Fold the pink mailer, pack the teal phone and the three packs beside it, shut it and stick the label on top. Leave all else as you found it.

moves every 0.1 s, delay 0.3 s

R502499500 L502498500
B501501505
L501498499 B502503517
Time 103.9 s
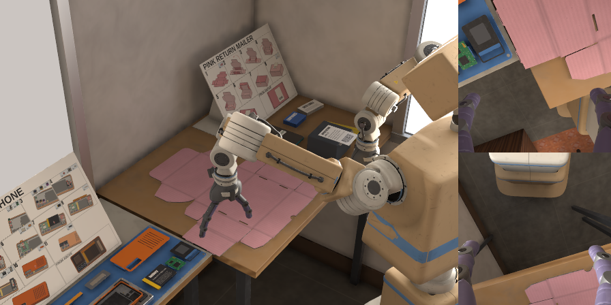C535 R593802639500600500415500447126t500426646i500574647e635715667 L496805604500600500585500553126t500575646i500426647e508704559

B505505533
B507507548
B508509559
B508510564
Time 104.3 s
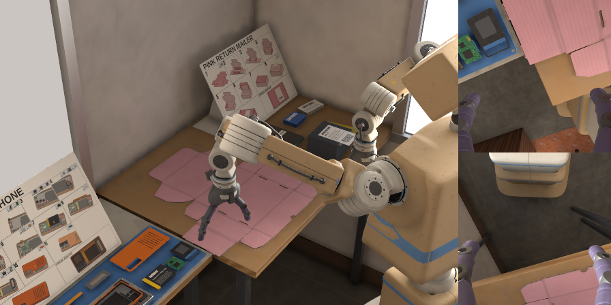C535 R590802638500600500417500444126t500426646i500574647e633715667 L494804600500600500583500556126t500575646i500426647e508704556

B509510567
B509509564
L502498501 B508508555
B506507542
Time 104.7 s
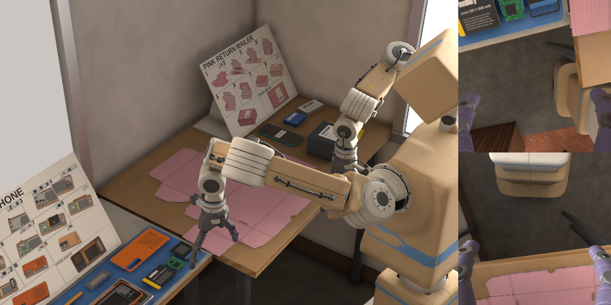C535 R575802629500600500429500430126t500426646i500574647e614715666 L488805574500600500571500570126t500575646i500426647e509704535

B504505529
hold
hold
hold
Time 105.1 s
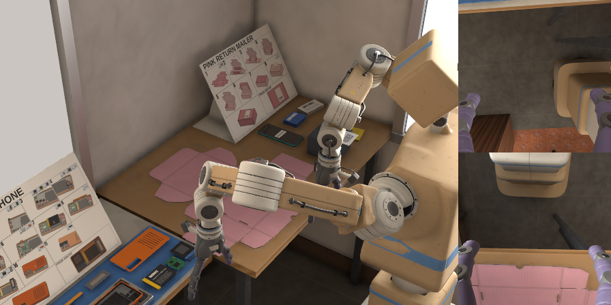C535 R564802620500600500441500420126t500426646i500574647e595715662 L487805552500600500560500580126t500575646i500426647e514704515

hold
hold
R501499499
hold
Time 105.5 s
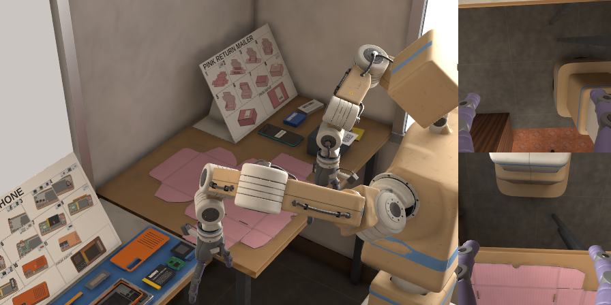C535 R564802620500600500441500419126t500426646i500574647e593715661 L487804551500600500559500581126t500575646i500426647e515704513

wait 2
L501498499
L501496497501499500500
L501494495502497499500
L501492492503495499500
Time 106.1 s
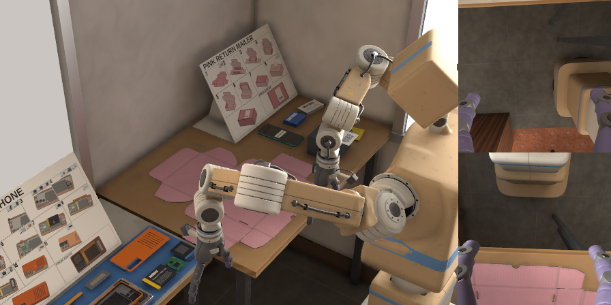C535 R564802619500600500441500419126t500426646i500574647e593715661 L487805551500600500559500581126t500575646i500426647e515704513

L501490490504494498500
L502489488505493497500
L503488487506492497500
L505488487508491496500
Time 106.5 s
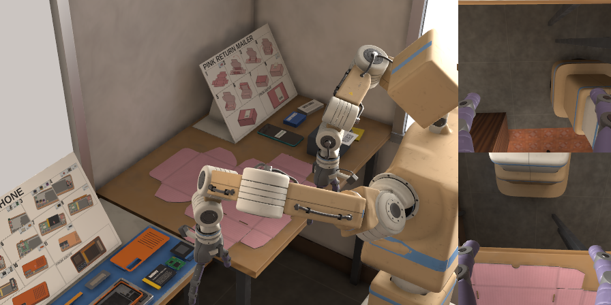C535 R564802619500600500441500419126t500426646i500574647e593715661 L487803549501600502556498583126t500575646i500426647e516704509

L507488488511491494500e510516469
L510489490512491493500e510521469
L513490493514490491500
L515491498516490490500
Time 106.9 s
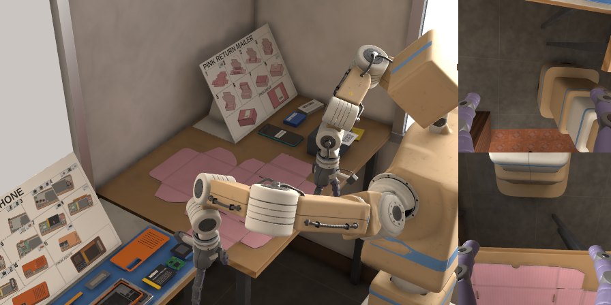C535 R564802619500600500441500419126t500426646i500574647e593715661 L487798543505599514544485589126t500575646i500426647e520706497

L516493503519488489500
L515496508519485486500
L512499513518482482500
L508502517516480479500
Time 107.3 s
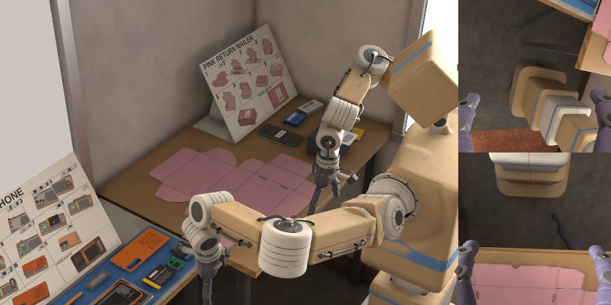C535 R564802619500600500441500419126t500426646i500574647e593715661 L492794541514592536528461588126t500575646i500426647e526717483

L504505522513478475500e501537500
Re500501498 L502508528510476471500e496541508
L500507537508476466500e491541517
L502508543505480465500e487534524
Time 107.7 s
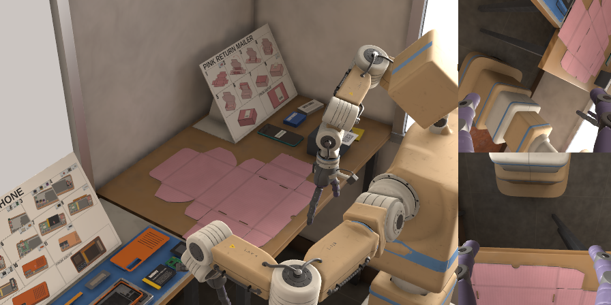C535 R564802619500600500441500419126t500426646i500574647e593715661 L497794547521573565491435576126t500575646i500426647e530737475

L504507549502484465500e482532530
L506502556500488464500e479526537
L508497560497492465500e477518544
L511492561493495468500e476509548
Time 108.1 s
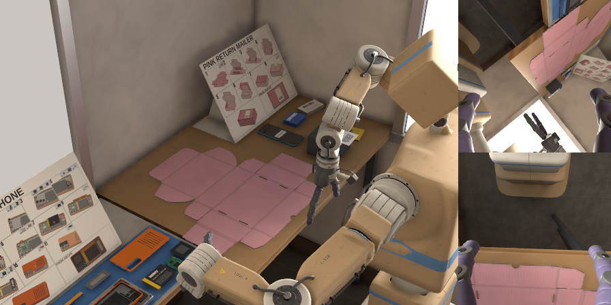C535 R564802619500600500441500419126t500426646i500574647e593715661 L496797563527552581438445556126t500575646i500426647e527754481

L514488564489497469500e475500552
L515484561486499473500e477490554
L516481559482499477500e479481556
L516479554479499482500e484472555
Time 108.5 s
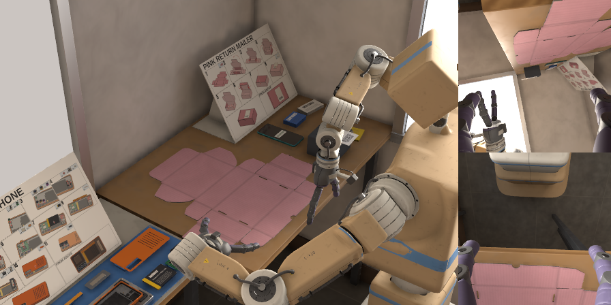C535 R564802619500600500441500419126t500426646i500574647e593715661 L500797589541538583413490547126t500575646i500426647e517762500

L514478547478497486500e487467552
L511476542476495490500e492459550
L507475537475493495500e498453549
L502474530475490499500e504451545
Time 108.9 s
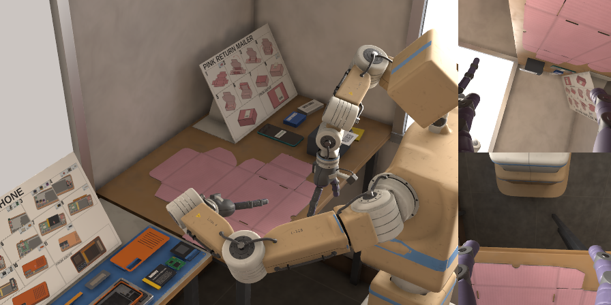C535 R564802619500600500441500419126t500426646i500574647e593715661 L506790615554541574416534543126t500575646i500426647e508755524

L497472525476486502500e510449539
L492470520479483505500e515450533
L488467516482482507500e518452530
L486464512484480508500e522455528
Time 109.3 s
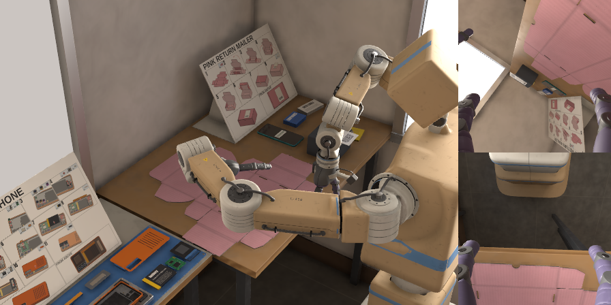C535 R564802619500600500441500419126t500426646i500574647e593715661 L508781631552560561418554518126t500575646i500426647e507736544

L484461509487479510500e524458522
L483459507490479511500e526460518
L483458504494479511500e525467515
L484457501496480511500e525471513
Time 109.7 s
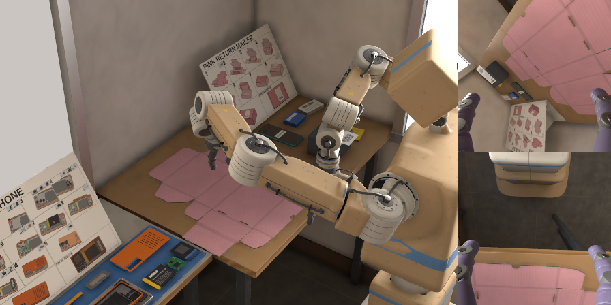C535 R564802619500600500441500419126t500426646i500574647e593715660 L502768638531580552414546480126t500575646i500426647e514715557

L487459499498482510500e524475511
L489461499499483509500e523479509
L491465498500485508500e520483508
L494469498501488507500e516487506
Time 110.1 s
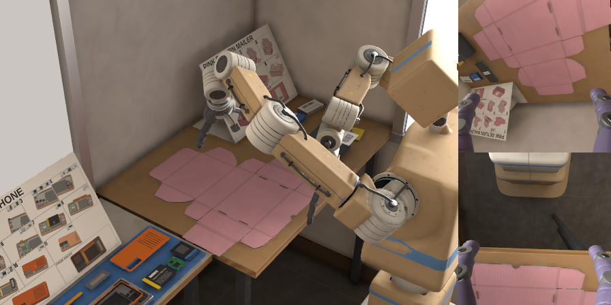C535 R564802619500600500441500419126t500426646i500574647e593715660 L494752640505588548418531452126t500575646i500426647e524699562

L496476498501491506500
L498482498501494504500
L500489499501497502500
hold
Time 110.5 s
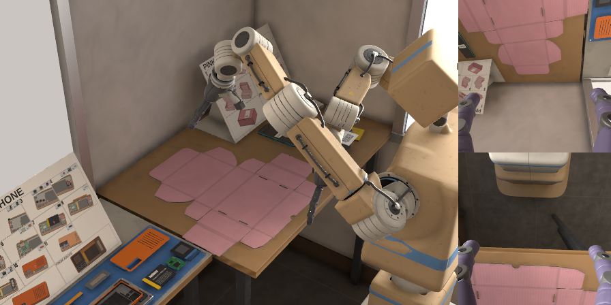C535 R564802619500600500441500419126t500426646i500574647e593715660 L487734639481587546430520432126t500575646i500426647e533690564

L502499499500499501500
hold
hold
hold
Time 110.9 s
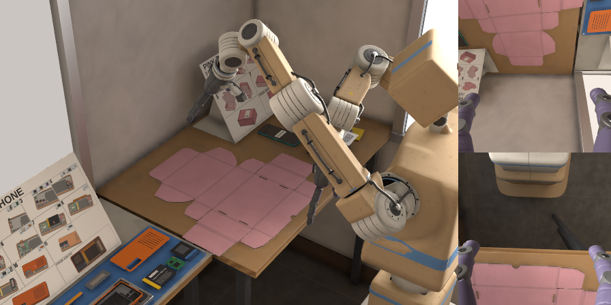C535 R564802619500600500441500419126t500426646i500574647e593715660 L486729639475586545433519428126t500575646i500426647e536688565

hold
L504499499
L505499499
hold
hold
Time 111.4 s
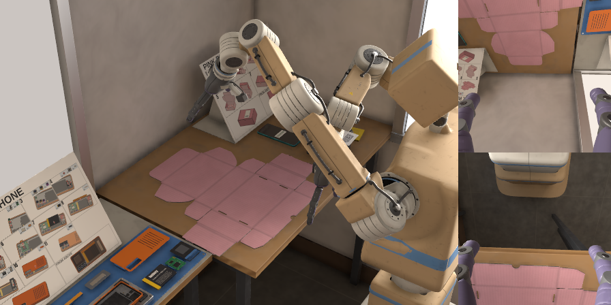C535 R564802619500600500441500419126t500426646i500574647e593715660 L486729639474586545434518427126t500575646i500426647e536688565

R500499502t500501500i500499500 L502502499t500499500i500501500
R496502515501500503500t500512500i500488500e504494508 L501513500t500488500i500512500
R490505529501500505500e507493516 L499527501
R484507542501499507500t500511500i500489500 L497540503t500489500i500511500
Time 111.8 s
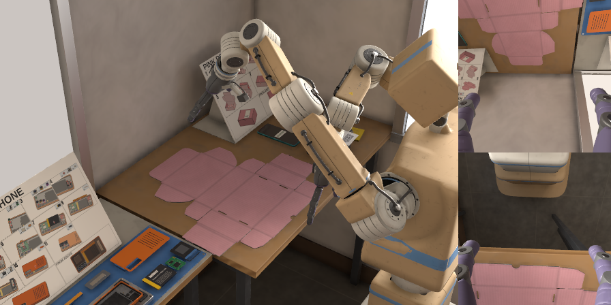C535 R564802619500600500441500419126t500426646i500574647e593715660 L486729639474586545434518427126t500575646i500426647e535688564

R481509550502499508500t500507499i500490499 L496548504t500493499i500510499
R480510553502499509500t500506500i500489500 L496551505t500494500i500511500
R481509553503500509500t500505500i500489500 L497551504t500495500i500511500e482524498
R481509552503500509500t500506500i500488500 L497550503500501500500t500494500i500512500
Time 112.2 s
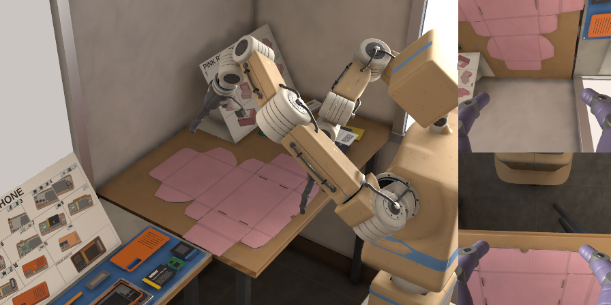C535 R557805634492600502442497418106t500438646i500561647e595713667 L485744640474586545434518427106t500562646i500439647e528692561

R481509551502499510500t500507500i500489500 L496550503t500493500i500512500
R480509553502499510500t500508500i500489500 L495552504t500492500i500512500
R480510553503500509500t500508500i500490500 L495551504t500492500i500511500
R480510553503500509500t500508500i500495500 L496551503t500492500i500505500
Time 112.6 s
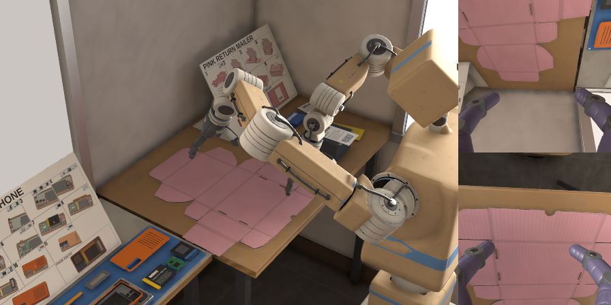C535 R548810657479598505444492418086t500446646i500548647e601717681 L482767642475586545433518428086t500555646i500452647e520703558

R481509551502499510500t500508500i500495500 L496550503t500492500i500504500
R480509551502499510500t500508500 L496551503t500492500
R480509551503500509500t500499500 L496549504t500501500i500503500
R481509549503500509500t500505499i500487498e503518506 L496546503t500495499i500513498
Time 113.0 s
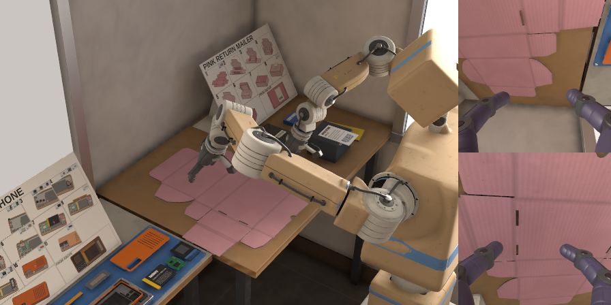C535 R538814681466594508446488417066t500455646i500538647e607723691 L479791644475586545433518428066t500545646i500463647e515717561

R483508544502499509500t500504500i500499500e500518502 L496541502t500496500i500501500e505530513
R486505533502499507500t500508499i500491498 L498531501t500491499i500509498e506522513
R491502522501500505500t500502500i500506500 L499520501t500498501i500494501
R496500509i500505500 L500509500
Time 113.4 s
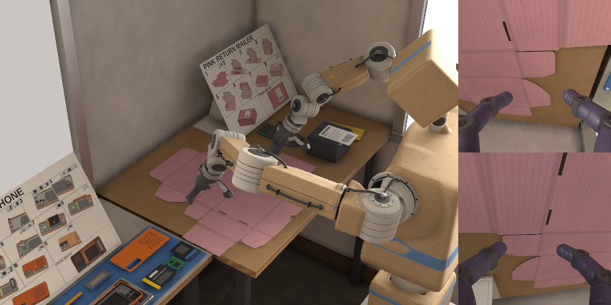C535 R529819704455589511448484416054t500460646i500531646e610730696 L477813646475586545433518428054t500540646i500469646e514731565

L501501498t500502500
hold
hold
R501499499
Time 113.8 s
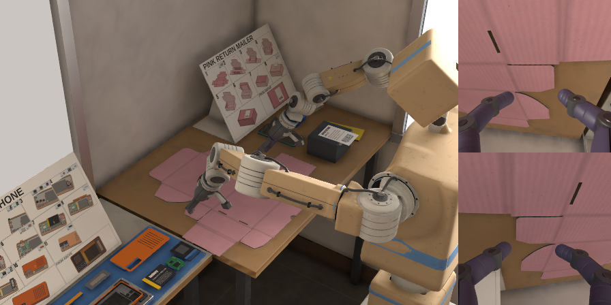C535 R525821712450586511450482415053t500464646i500534646e610735697 L476821647475586545433518428053t500536646i500466647e516738568

hold
L500498498
L500497498
hold
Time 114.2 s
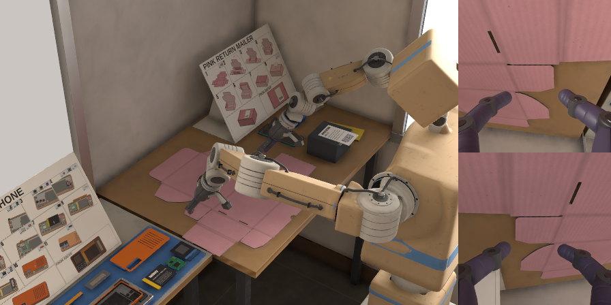C535 R525821712450586511450482416055t500464646i500535646e610735697 L476821646475586545433518428055t500536646i500465647e516738568

hold
hold
R501504498 L502505498
R502511498 L502511497
R502514497501500500500 L502514497
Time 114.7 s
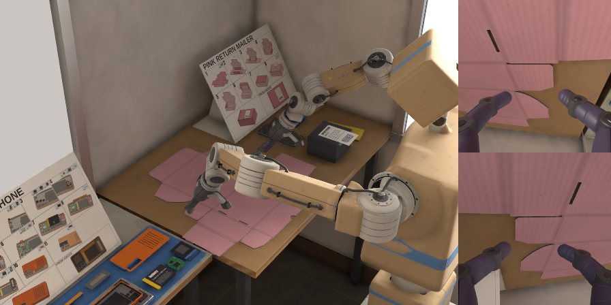C535 R525821712450586511450482416055t500464646i500535646e610735697 L476821646475586545433518428055t500536646i500465647e516738568

R501512497 L502513498
R502512497 L503513498
R502510498 L503510498
R502505498500500501500 L502506497
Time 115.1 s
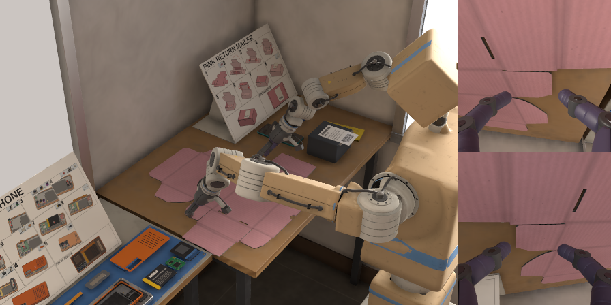C535 R525825712450586512450482416055t500464646i500535646e610738696 L476825646475586545433518428055t500536646i500465647e516741568

hold
L502502498
L502502498500499499500t500501501
Rt500499501
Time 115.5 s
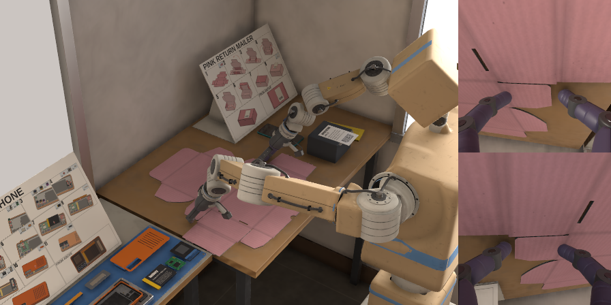C535 R525829711449585512450482415054t500464646i500535646e609741695 L476829646474585545433518428054t500536645i500465647e517744569

R502501497 L504501498
R506500491 L512501496
R511499483 L521500492t500502501
R519499478499499500500 L529500485
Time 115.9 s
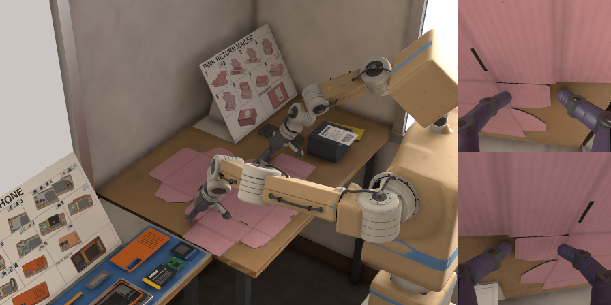C535 R525829711449585513450483415054t500464646i500535646e609741695 L476829645474585545434518427053t500535645i500465647e517744569

R527499477 L532500479501499499500
R530500477499499500500 L533500476e490494480
R530500477 L533500476500499499500
R529500478499499499500 L532500476500498499500
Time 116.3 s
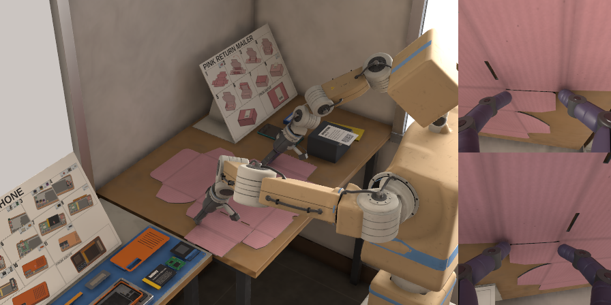C535 R529829706449585513450483415055t500463646i500535646e612739699 L483829643473585545434517427055t500537646i500465647e513742563

R529500477499498499500 L532500476t500499500
R530500477t500501500 L532500476
R529500478499499500500 L531500477500499499500e498499492
R524500482499499500500 L526500481e499498496
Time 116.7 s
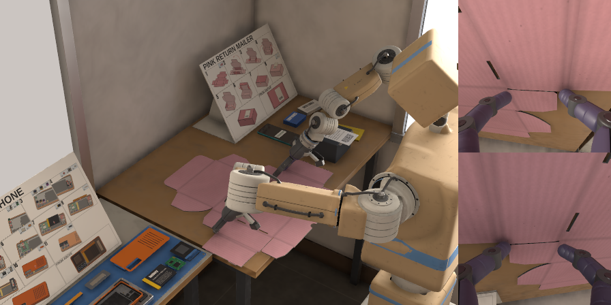C535 R541829696449585512451483414055t500463646i500535646e620736704 L497829633472585545435518426056t500537647i500465647e510739555

R518497486 L519498485499499499500
R509486492499500499500e500487500 L505485490500499498500
R502475493499500498500e495479497 L492473494502498496500
R506481475500501494500 L484476498507492486500
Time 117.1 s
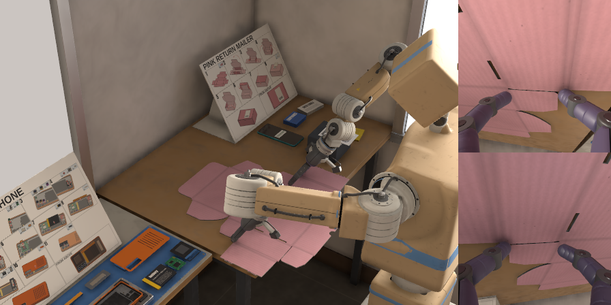C535 R553829688448585511453483413055t500464646i500535646e625736708 L509829624472585545436518425055t500537647i500465647e508738550

R512492455500502491500 L480486501513486476500
R514499446500502489500 L479495502517483470500
R514501445500502489500 L481499503519482469500
R515501445500502489500e459494456 L482501504519482469500
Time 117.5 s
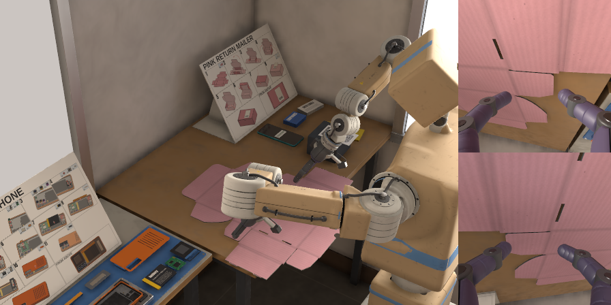C535 R556822682452587510452484414054t500464646i500535646e622729706 L507821621478586547443527423055t500536647i500465647e506734543

R516502446500502489500 L482502504519482468500
R514501450500502490500 L483503503519482468500
R513501455500502491500 L483503504518481469500e507531492
R511501467500502493500 L484503505518481469500e509532496
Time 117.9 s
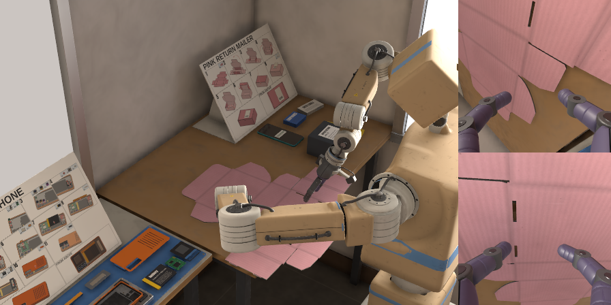C535 R562823658467594511448492415054t500464646i500535646e605726689 L499820624501575566486565425055t500536647i500465647e506744527

R508500477500501495500 L485503505519481469500
R505500489 L485503504519482469500
R503499496499500499500 L485503504518482469500
L487504505517483472500
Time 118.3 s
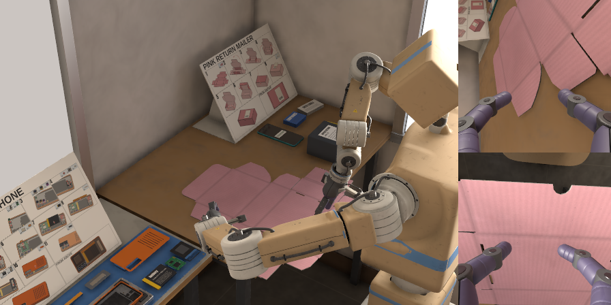C535 R568824639480597513444499417054t500464646i500535646e594727672 L491821626510551585541576449055t500536647i500465647e509757522

L490503505514485476500
L493501503511488482500
L496500502507492489500
L499499501504496494500
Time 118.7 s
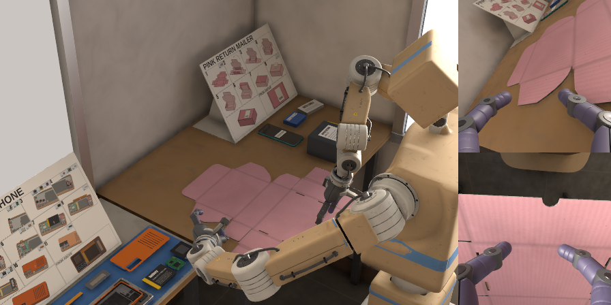C535 R569824635483598512444500417054t500464646i500535646e593727670 L484822628503523597581556484055t500536647i500465647e516774523

hold
hold
hold
hold
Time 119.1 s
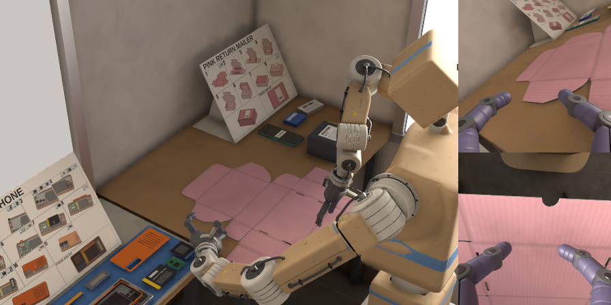C535 R569824635483598512444500417054t500464646i500535646e593727670 L481823629495512599592540500055t500536647i500465647e521781525

L502498501
R502498501 L502498502
hold
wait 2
R501511500t500489500i500511501 Lt500489500i500511500
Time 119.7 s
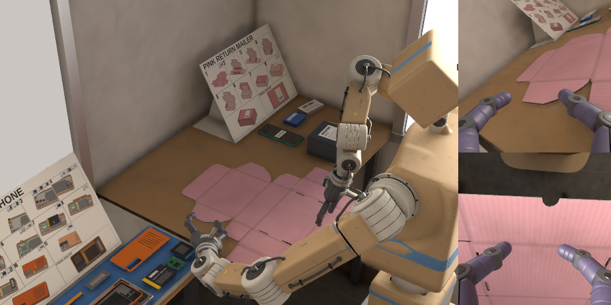C535 R569824636483598512444500417054t500464646i500535646e593727670 L481823629494512599592540501055t500536647i500465647e521781525

R501523500t500477500i500522501 Lt500487500i500512500
R500525501t500474500i500526500 Lt500487500i500512500
R500521501t500481499 L502498502t500497499i500502499
R501513500i500514498 L504499511t500490497i500513496
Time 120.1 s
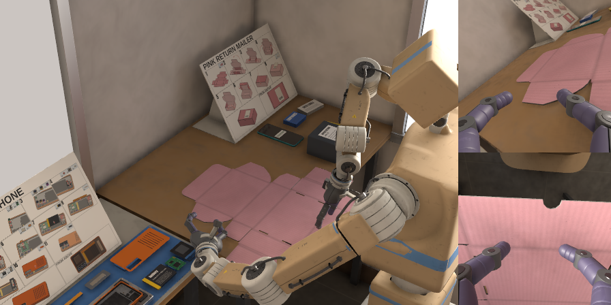C535 R569826636483598512444500417057t500463646i500537646e593729670 L481823629494512599592540501052t500535647i500466647e521781526

Ri500509499 L506501522t500496500i500505500
Ri500507499 L506501528t500496500
Ri500502500 L506501528t500499500i500501500
Ri500498500 L505501524t500488496i500517494
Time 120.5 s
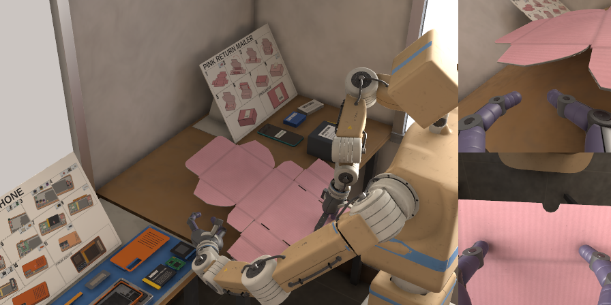C535 R569835636483598512444500417109t500437646i500563646e592736669 L481823633494512599592540501024t500520645i500480645e521781527

R501498500t500501500i500496500 L505500518t500500501i500501500
R500490501 L504499509t500503501
R498480502 L502499502t500507502
R492476505502500502500t500501501 Li500495502
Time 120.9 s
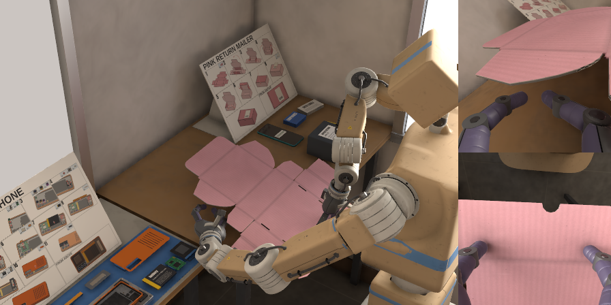C535 R569835636483598512444500417114t500436646i500566646e592736669 L483825644495511599592540501008t500513644i500488644e523783539

R484478509503500505500e501483499 Li500497501
R472486514505500508500e500488497
R466496517507500510500e498499494
R469505515506500509500e496507492 Li500498500
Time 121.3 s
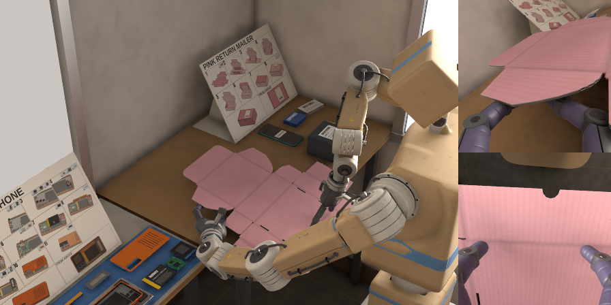C535 R565827637480597514444500417110t500437646i500563646e592731669 L483825646494512599592540501019t500519646i500483646e523783541

R479512511504500506500e496514496
R490515506e498517501
R498514501e500519504 L503496500500500501500
R501510501i500500501e501516505 L505491501501503505500i500500501
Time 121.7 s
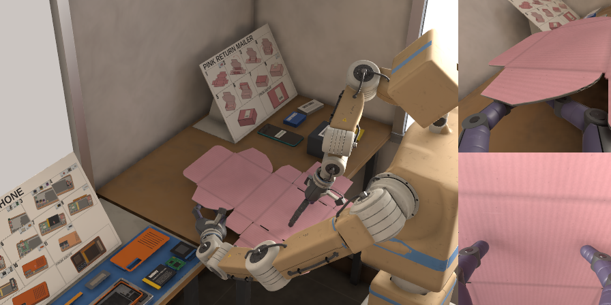C535 R552827644469593522444501417109t500437647i500563646e592729667 L483825646494512599592540501021t500519646i500481647e523783541

Rt500501500e500509500 L507485502502507510500
R502508501 L511480502503511514500i500501500
Ri500501501 L515477502504513516500
L518477503503514517500
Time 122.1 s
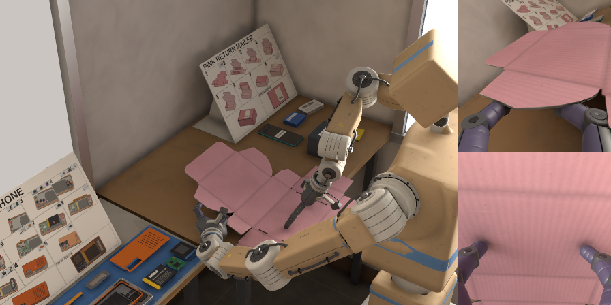C535 R550830645467592523444500417110t500436646i500562646e592735668 L485823646497510599589545498021t500519646i500480647e523782541

L521479503503515518500t500500501
Rt500502501i500502502 L523480501504517520500
L523483497504518521500
Rt500502501 L523485494504519523500
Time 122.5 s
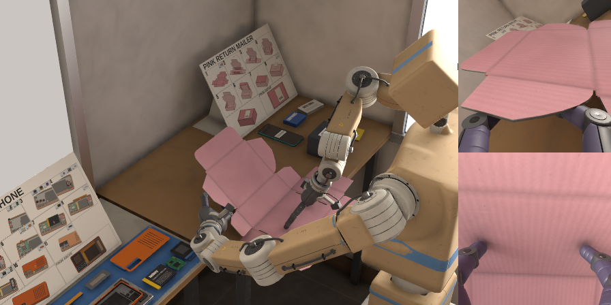C535 R550830645467592522444500417110t500435646i500562646e592735668 L491814646515507599574566485020t500518646i500481647e519778541

Ri500502501 L523487492504520523500t500501500
L522490489505521522500
Rt500502500i500503500 L522492487507521521500t500502500
L522494485510520521500
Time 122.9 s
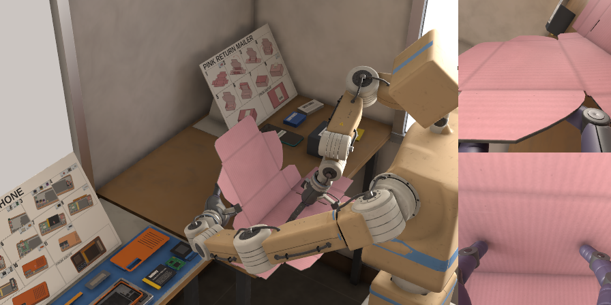C535 R550830645466592522444499417110t500436646i500562647e592735668 L501808644539509592541587474019t500517646i500481647e515771543

L522497485513519521500
Rt500502501 L524505486513517521500t500502500e502499508
L525514488511515522500
L522519495506510523500i500501500
